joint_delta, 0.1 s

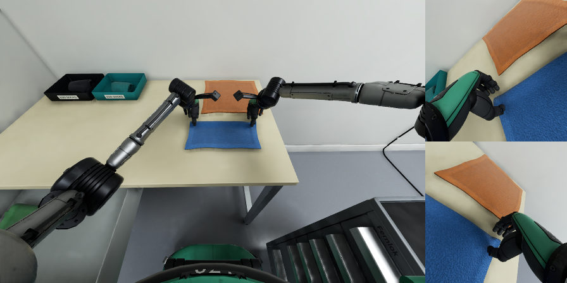R joints 99 34 -116 78 66 -45 61, 633 -169 831, -7 0 -100, 100 -1 -7, 36, tips 15 21 124, 21 72 125, 4 72 125, -12 72 121, -28 75 109. L joints 52 12 -41 73 17 -76 34, 637 78 832, -6 1 -100, -100 1 6, 36, tips 15 -21 124, 21 -72 125, 4 -72 125, -12 -72 121, -27 -75 109. Torso joints 249. Base. Head 0 44. Camera 133 0 1296, 63 0 -78, 0 -100 0

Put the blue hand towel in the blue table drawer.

R518521506530496500482515t500492500i500508500m500508500r500509500l500508500 L504511505528513493478515t500508500i500492500m500492500r500491500l500494500 B500500500 E500500
